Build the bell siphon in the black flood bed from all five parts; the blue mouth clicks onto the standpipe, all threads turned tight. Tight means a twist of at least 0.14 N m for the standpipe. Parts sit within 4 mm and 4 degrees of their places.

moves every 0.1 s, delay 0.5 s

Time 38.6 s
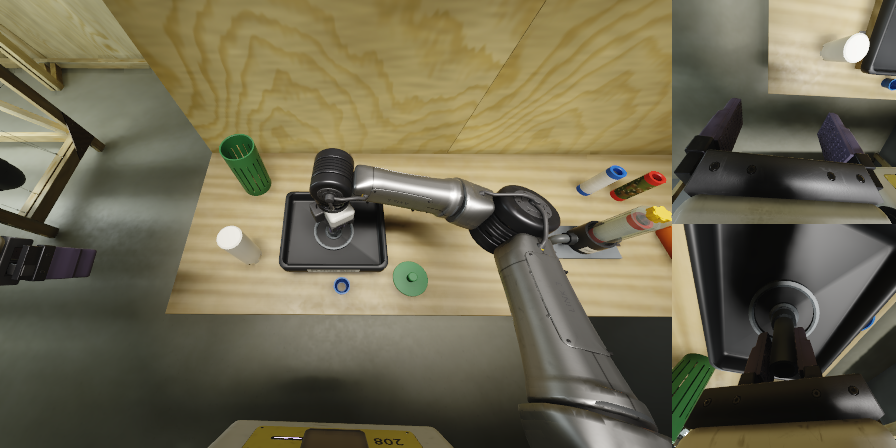C566 R499626310500600500539500408027e578591294 L400578274504597523599498488094e350545198 E502566

R500500500500477500500
R500500500500464500500
R500500500500453500500
R500500500500448500500
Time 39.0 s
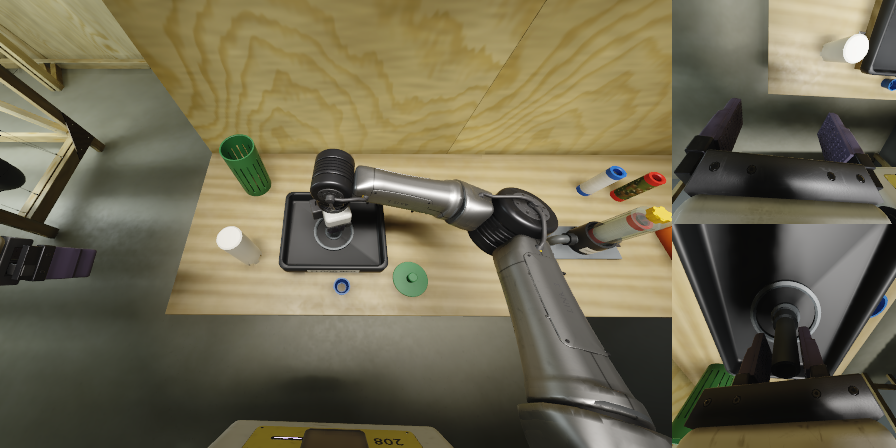C566 R499626310500600501525501403036e578592293 L400578274505597523599498488094e350545198 E502566

R500499500500447500500
R500500500500448500500
R500500499500448500500
R500500500500447500500
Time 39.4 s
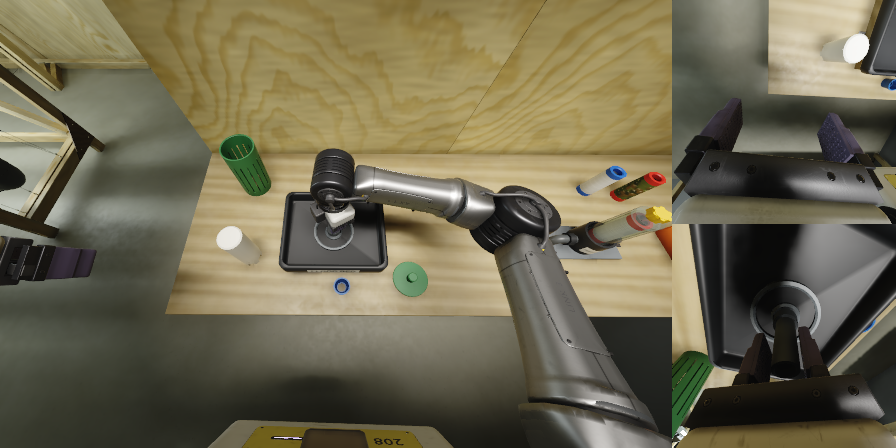C566 R499626310499600501555501416036e579590294 L400578274504597523599498488094e350545198 E502566

R500500500500447500500
R500500500500447500500
R500500500500447500500
R500500500500447500500
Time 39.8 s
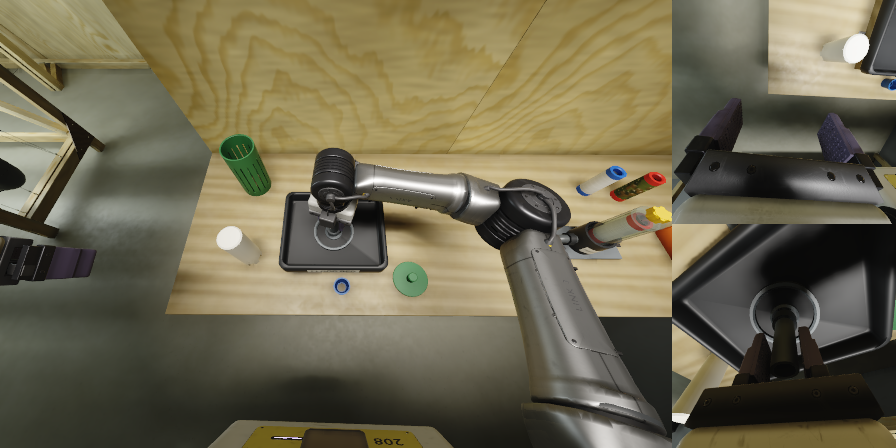C566 R499626310499600500598501478036e579587294 L400578274504597523599498488094e350545198 E502566

R500500500500447500500
R500500500500448500500
R500499500500448500500
R500499500500447500500
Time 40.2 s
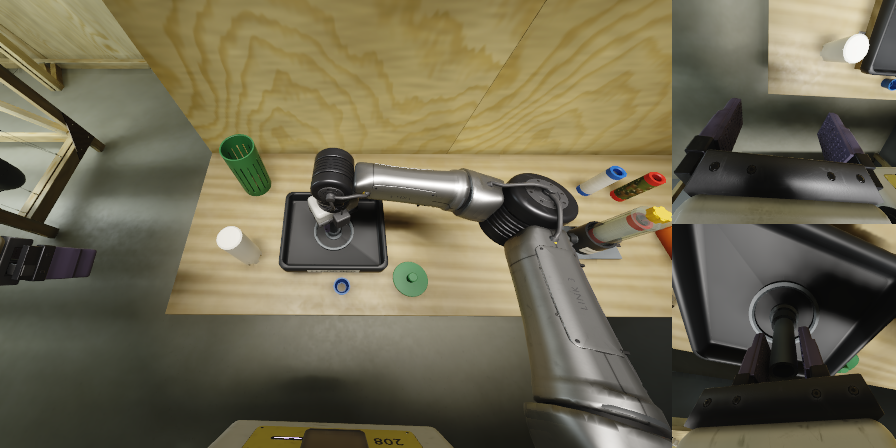C566 R499626310500600499584501554036e579584295 L400578274504597523599498488094e350545198 E502566

R500500500500447500500
R500501500500447500500
R500500500500447500500
R500499500500447500500
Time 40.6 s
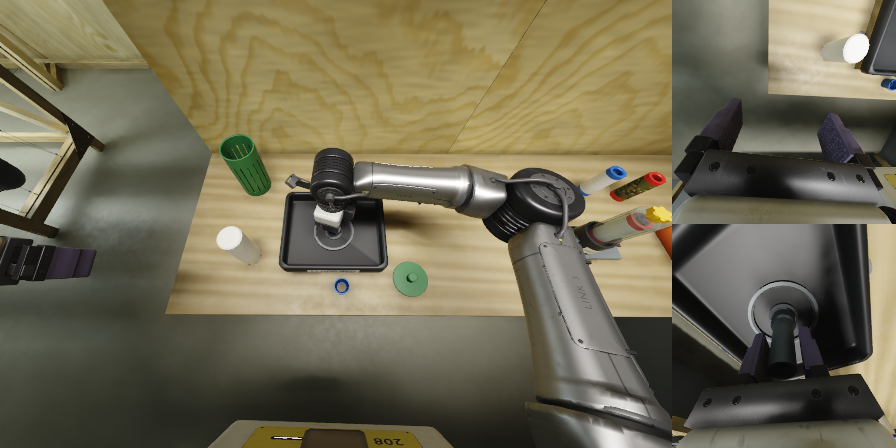C566 R499626310500600499522501598036e579581296 L400578274504597523599498488094e350545198 E502566

R500500500500447500500
R500500500500448500500
R500500500500448500500
R500500500500447500500
